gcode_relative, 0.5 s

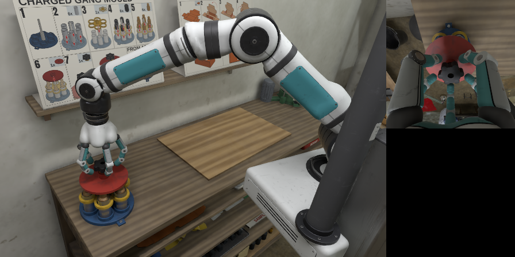R 408 551 172, 0 0 -100, -70 -72 -1, 65, tips 0 -41 147, 38 -13 147, 24 33 147, -24 33 147, -39 -13 147. Base. Camera -305 629 723, 76 -40 -52, -42 -90 7

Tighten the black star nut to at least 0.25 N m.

G91 G1 X0.3 Y-0.6 Z-1.0 A-0.1 B0.1 C-28.3 S32.3
M100 (thumb) 0.0 4.8 -0.4
M100 (index) -5.1 1.8 0.1
M100 (middle) -6.2 -8.7 0.0
M100 (ring) 3.0 -3.2 0.3
M100 (little) 2.2 1.1 -0.7
